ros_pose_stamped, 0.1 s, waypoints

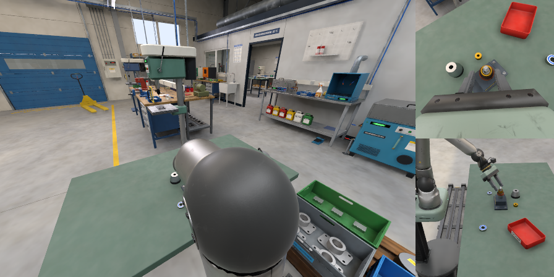R 509 -124 113, 55 -40 -74, -59 -81 0, 46. Camera 11 102 568, 76 -46 -45, -52 -85 0
pose: {position: {x: 0.5086, y: -0.1239, z: 0.1132}, orientation: {x: 0.887, y: -0.287, z: 0.345, w: 0.111}}
gripper: {position: 0.0456}

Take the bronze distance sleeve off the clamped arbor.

pose: {position: {x: 0.5148, y: -0.1319, z: 0.1110}, orientation: {x: 0.886, y: -0.289, z: 0.344, w: 0.112}}
